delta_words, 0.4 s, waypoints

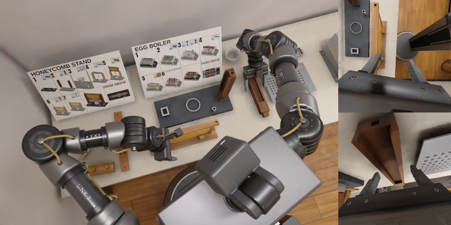R 385 1253 561, 15 80 -57, 97 0 26, 84. L -33 1001 197, 37 93 4, 10 0 -99, 74. Base. Camera 1284, -4 95 32, 100 5 0

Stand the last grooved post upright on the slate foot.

R right 1 down 11 tipaway 0 L near 1 B500500501
